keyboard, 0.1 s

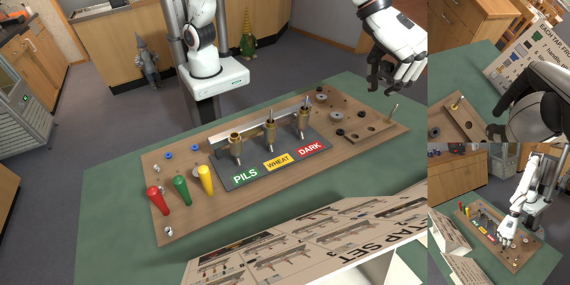R 409 349 497, -1 100 1, 67 1 -74, 4, tips 21 48 177, 22 85 178, 9 62 105, -14 58 94, -30 56 85. Base. Camera 518, -10 70 71, 99 14 0

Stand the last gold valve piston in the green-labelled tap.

> d20 f6 w4
